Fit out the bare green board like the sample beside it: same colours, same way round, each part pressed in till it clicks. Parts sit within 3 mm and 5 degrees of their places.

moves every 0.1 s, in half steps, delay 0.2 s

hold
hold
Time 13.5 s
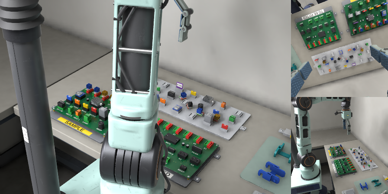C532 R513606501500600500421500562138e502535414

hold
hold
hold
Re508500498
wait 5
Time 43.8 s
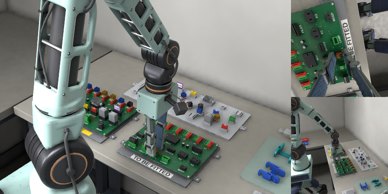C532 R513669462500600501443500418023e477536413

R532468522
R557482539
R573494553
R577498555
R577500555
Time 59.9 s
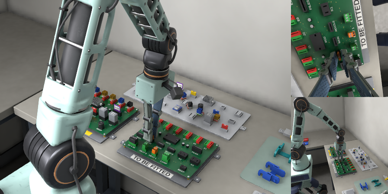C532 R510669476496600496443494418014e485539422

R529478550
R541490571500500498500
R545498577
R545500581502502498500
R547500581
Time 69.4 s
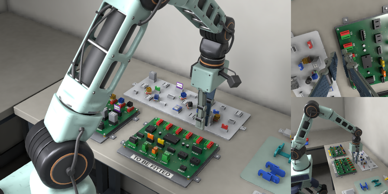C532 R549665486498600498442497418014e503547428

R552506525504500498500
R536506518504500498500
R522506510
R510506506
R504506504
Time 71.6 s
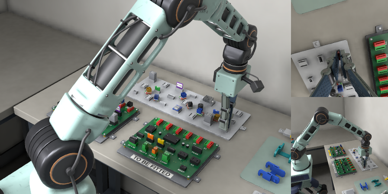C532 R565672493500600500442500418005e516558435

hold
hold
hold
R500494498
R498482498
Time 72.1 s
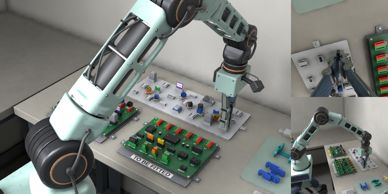C532 R565672493500600500442500418004e516558435

R488472492
R470470480
R450476467498500502500
R431484455
R421492447496500502500
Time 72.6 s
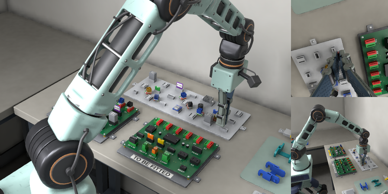C532 R560666490500600500442501418004e512554432

R415496443496500502500
R415498443496500504500
R419500445496500504500
R427502451496500504500
R439502459496500504500
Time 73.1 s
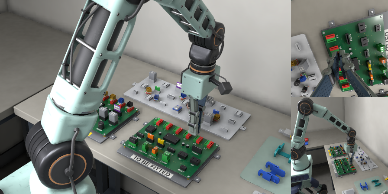C532 R538665475499600498442498418004e497543423

R456502471
R470504480496500502500
R482506488
R492506494
R498504498
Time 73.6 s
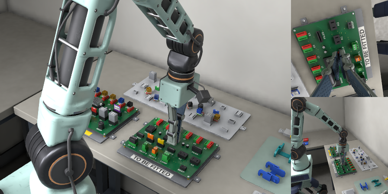C532 R525666466497600495442495418004e487538417

hold
R500500500
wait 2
R500504500502500500500
R500508500
R500512500
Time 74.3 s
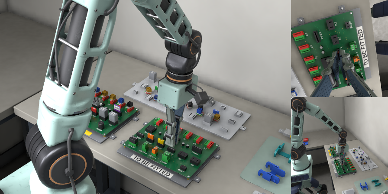C532 R524666466497600495442494418004e486538418

R500512500
R500516498
R500522498
R498528498
R498532498
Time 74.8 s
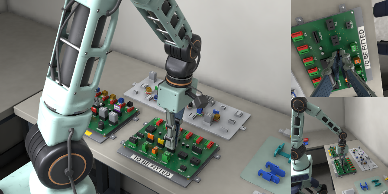C532 R524669466497600496443495418004e488539418

R498518498
R500500498
R500496498
hold
hold
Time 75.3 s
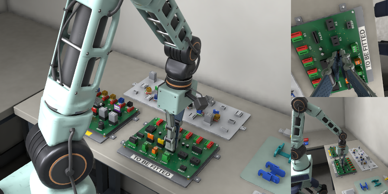C532 R524670466497600496443495418004e488539418

R500500500500500500500
hold
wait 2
R500500500500500500518
hold
hold
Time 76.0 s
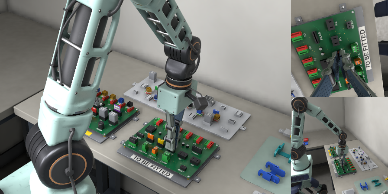C532 R524670466498600496443495418004e488539418

hold
R500492500
R498470502
R496458516
R495464546
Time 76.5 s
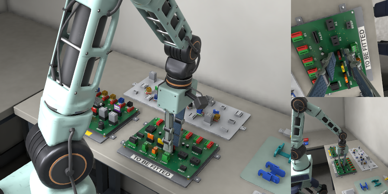C532 R524668466497600496443495418024e488539418

R491478574
R487490590
R485496598502500500500
R485500602
R487500602
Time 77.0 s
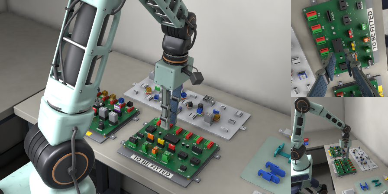C532 R522661483498600496443495418024e488540422

R487500600502500498500
R487500600504500498500
R485502600
R487502598
R485502600504500498500
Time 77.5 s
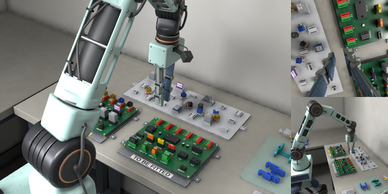C532 R519661511498600497442497418024e496548438

R485500600
R485500602
R487502600504500500500
R487502596504500498500
R489500588
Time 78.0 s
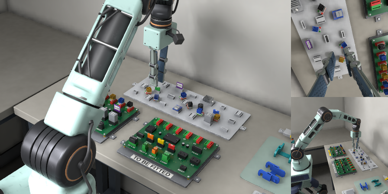C532 R515661538499600498442498418024e498561457

R489502574
R493504558504500498500
R497504540
R498504524
R498506514
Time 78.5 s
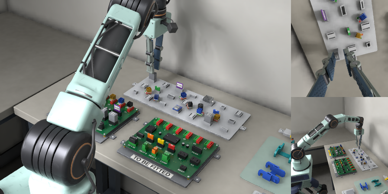C532 R512662558500600500443500418024e496578473

R498504506
hold
hold
R502520500
R502536500
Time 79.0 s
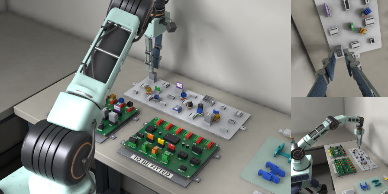C532 R512663561500600501443501418024e495582475

R500534500
R500516500
R500506500
hold
hold
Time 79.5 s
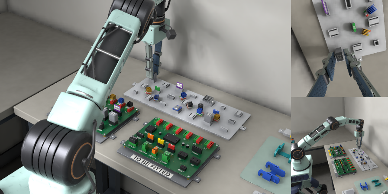C532 R512669561500600501442501418024e496583476

hold
R500498502500500502484
hold
R500500500
hold
hold
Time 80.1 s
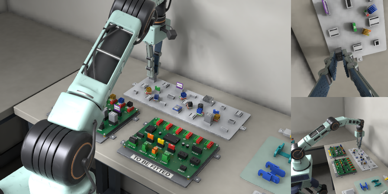C532 R512669561499600501442500418015e496584476

hold
R500494500
R500482500
R502470488
R506466470
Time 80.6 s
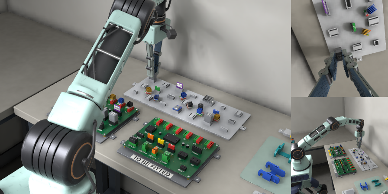C532 R512668561499600501442500418014e496583476

R511470444
R517478422500500500500
R521486406
R521492400
R519498400
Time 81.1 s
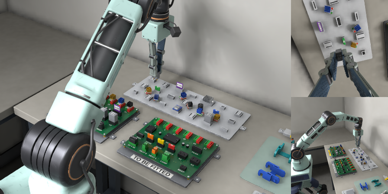C532 R515661547500600502442501418014e497570466

R521500400
R521500400
R521500398
R521500400
R521500400
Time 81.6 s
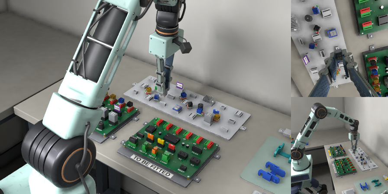C532 R520660520500600502442501418014e498553445

R521498400
R521498400
R519500402
R521500400
R521498402
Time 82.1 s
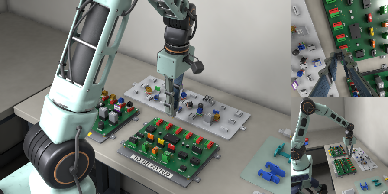C532 R526660492500600501442501418014e493543428

R519500408
R517502418
R513506432
R511508448
R508510466
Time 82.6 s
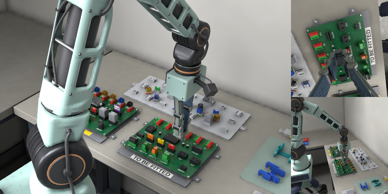C532 R531661467500600501443501418014e485538415

R504510482498500498500
R502510492
hold
hold
R500500500
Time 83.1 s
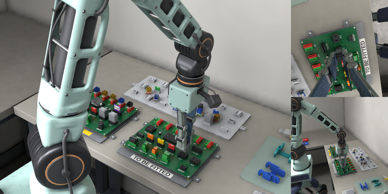C532 R532663460501600500442501418014e483537413

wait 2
R500504500
R500508500500500502500
R500512502
R500510500
R496506496
R494506492
